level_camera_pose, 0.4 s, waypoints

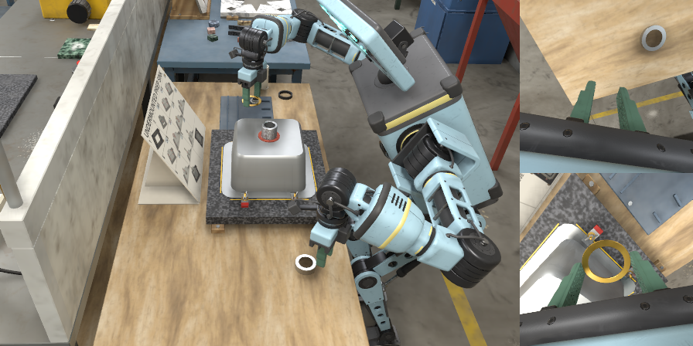R 2 868 1454, 0 100 1, 47 -1 88, 65. L 181 886 780, 0 100 0, 50 0 87, 31. Base. Camera 1076, 2 63 77, 100 -3 0
R500717614500600501547499588065 L545722445500600500550500587031 B500500500

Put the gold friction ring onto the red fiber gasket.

R512705576500600500547500588058
